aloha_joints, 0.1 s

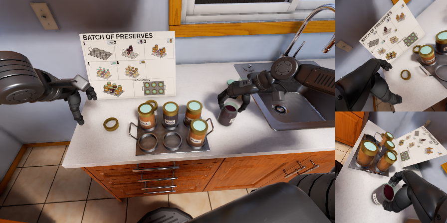R joints 107 91 -119 104 114 -50 -49, 371 -414 94, 0 0 -100, 65 76 0, 52, tips 15 12 125, 24 79 125, 7 79 125, -10 40 66, -21 39 60. L joints 97 44 -91 118 65 -70 59, 454 99 201, 0 0 -100, -94 34 0, 86, tips 15 4 124, 24 -97 125, 7 -98 125, -10 -40 66, -22 -39 59. Torso joints 389. Base. Head -20 50. Camera 64 -29 567, 61 -22 -76, -34 -94 0
[1.689, 0.766, -1.586, 2.059, 1.135, -1.225, 1.037, 0.90, 0.015, 0.004, 0.124, 0.024, -0.097, 0.125, 0.007, -0.098, 0.125, -0.010, -0.040, 0.066, -0.022, -0.039, 0.059, 1.867, 1.596, -2.083, 1.822, 1.989, -0.876, -0.849, 0.55, 0.015, 0.012, 0.125, 0.024, 0.079, 0.125, 0.007, 0.079, 0.125, -0.010, 0.040, 0.066, -0.021, 0.039, 0.060, 0.389, 0.000, 0.000, 0.000, -0.351, 0.868]

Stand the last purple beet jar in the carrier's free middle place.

[1.689, 0.765, -1.586, 2.059, 1.135, -1.225, 1.037, 0.90, 0.015, 0.004, 0.124, 0.024, -0.098, 0.126, 0.007, -0.099, 0.125, -0.010, -0.041, 0.066, -0.022, -0.039, 0.060, 1.867, 1.595, -2.083, 1.822, 1.989, -0.875, -0.850, 0.39, 0.015, 0.018, 0.124, 0.023, 0.076, 0.125, 0.006, 0.077, 0.124, -0.010, 0.040, 0.066, -0.021, 0.039, 0.060, 0.389, 0.000, 0.000, 0.000, -0.350, 0.868]
